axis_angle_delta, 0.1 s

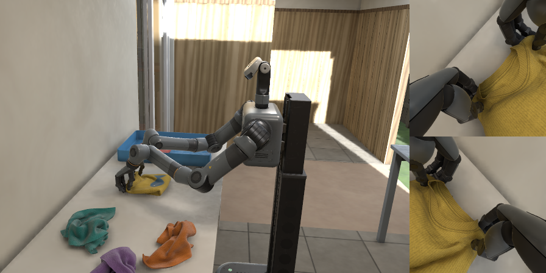R 669 -102 822, -13 -3 -99, 97 22 -13, 3, tips 17 41 122, 25 60 124, 6 61 124, -13 56 121. L 675 61 820, -13 3 -99, -96 25 14, 1, tips 17 -43 121, 25 -62 125, 6 -59 124, -13 -54 121. Base. Camera 182 1627 1605, 7 -95 -30, -100 -9 3

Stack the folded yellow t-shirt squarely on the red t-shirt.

right position: -0.2 0.0 1.1; rotation: 0.30 -0.95 0.00 0.9; gripper: 0.0; thumb: 0.4 2.7 -1.3; index: -0.1 -1.8 -0.7; middle: 0.0 -1.0 -0.4; ring: 0.0 0.0 0.0
left position: -0.2 0.2 1.0; rotation: 0.00 -1.00 -0.01 1.1; gripper: 0.0; thumb: 0.4 -2.5 -1.3; index: -0.2 2.2 -0.8; middle: 0.0 0.9 -0.4; ring: 0.0 0.0 0.0
